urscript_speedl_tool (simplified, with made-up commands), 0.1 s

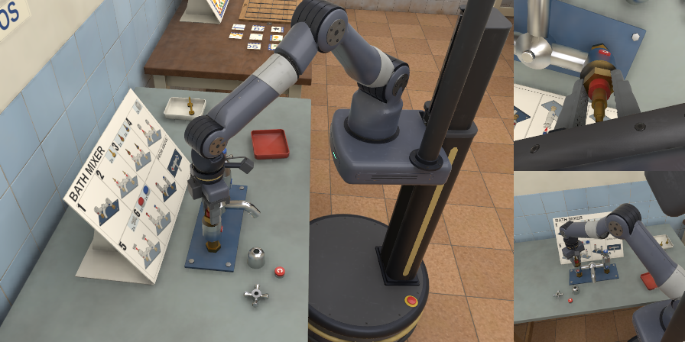R -89 781 732, 0 100 0, 47 0 -88, 29. Base. Camera 1732, 1 66 75, 100 -2 0

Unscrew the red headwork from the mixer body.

speedl(in_tool([0.000, 0.000, 0.000, 0.00, 0.00, 0.00]), a=5)
rq_move(150)
set_base([0.000, 0.000, 0.00])
